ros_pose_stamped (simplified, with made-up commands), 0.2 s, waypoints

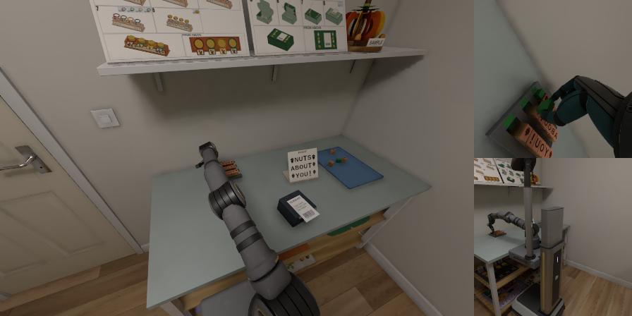R 719 -12 79, -1 -31 -95, 100 -3 0, 10, tips 12 23 104, 13 55 105, 5 38 52. Base. Camera 21 128 676, 74 -28 -62, -36 -93 0
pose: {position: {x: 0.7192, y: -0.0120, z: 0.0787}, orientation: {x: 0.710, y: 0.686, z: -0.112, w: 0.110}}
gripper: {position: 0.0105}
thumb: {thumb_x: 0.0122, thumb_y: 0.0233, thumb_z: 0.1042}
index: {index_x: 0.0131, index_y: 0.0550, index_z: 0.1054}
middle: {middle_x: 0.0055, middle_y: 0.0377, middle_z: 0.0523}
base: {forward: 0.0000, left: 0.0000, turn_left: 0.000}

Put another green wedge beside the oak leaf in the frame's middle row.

pose: {position: {x: 0.7203, y: -0.0126, z: 0.0755}, orientation: {x: 0.710, y: 0.686, z: -0.111, w: 0.111}}
gripper: {position: 0.0000}
thumb: {thumb_x: 0.0129, thumb_y: 0.0331, thumb_z: 0.1015}
index: {index_x: 0.0135, index_y: 0.0452, index_z: 0.1032}
middle: {middle_x: 0.0055, middle_y: 0.0368, middle_z: 0.0532}
base: {forward: 0.0000, left: 0.0004, turn_left: 0.000}
